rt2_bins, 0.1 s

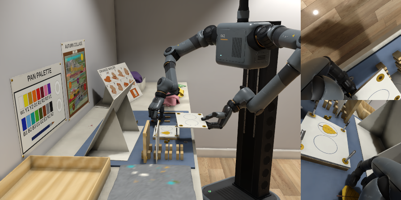R 542 -112 26, 0 -1 -100, 88 48 0, 19, tips 17 21 108, 26 70 109, 6 44 69, -13 41 61. L 485 232 121, 89 -45 0, -1 -1 100, 0, tips 17 -40 123, 24 -55 125, 6 -53 125, -13 -52 121. Base. Camera 1276 1237 557, -44 -86 -26, -89 46 -2

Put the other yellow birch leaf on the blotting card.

0 129 139 141 128 128 128 206 128 128 128 128 128 128 128 128 129 128 128 128 128 128 128 128 128 128 255 128 128 128 128 128 128 128 128 128 128 128 128 128 128 128
